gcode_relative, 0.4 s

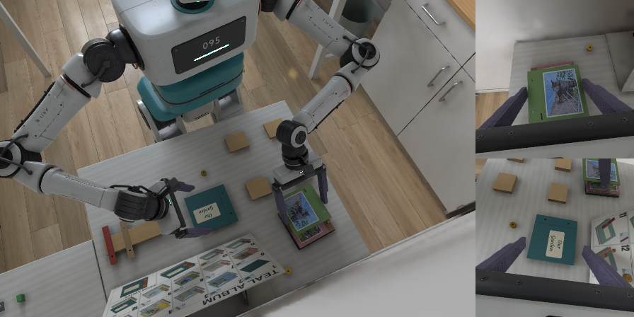R 395 -205 71, 8 54 -84, 99 -15 1, 128. L 556 62 65, 56 -5 -82, -10 -100 0, 124. Base. Camera 681 -284 1024, -34 25 -90, 54 84 3

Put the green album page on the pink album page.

T1 G91 G1 X-22.4 Y-92.4 Z0.4 A-0.1 B-0.2 C-0.9 S127.9
T2 G91 G1 X24.9 Y-16.8 Z-8.1 A-0.2 B0.0 C1.0 S114.0
